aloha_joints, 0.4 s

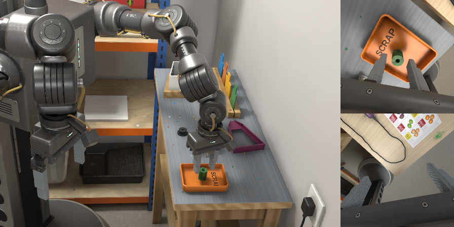R joints -19 142 25 97 -78 47 124, 451 -451 292, 0 0 -100, 0 -100 0, 110. L joints 107 -12 -124 56 -67 35 121, 610 -7 49, 0 0 -100, -63 -77 0, 40. Torso joints 648. Base. Camera 905 -1029 926, -31 77 -55, 91 42 7
[1.876, -0.217, -2.160, 0.970, -1.174, 0.610, 2.105, 0.36, -0.339, 2.482, 0.442, 1.695, -1.355, 0.823, 2.160, 1.00, 0.648, 0.000, 0.000, 0.000]

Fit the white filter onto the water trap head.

[1.985, -0.189, -2.211, 0.805, -1.293, 0.764, 2.137, 0.42, -0.341, 2.482, 0.441, 1.693, -1.354, 0.823, 2.158, 1.00, 0.648, 0.000, 0.000, 0.000]
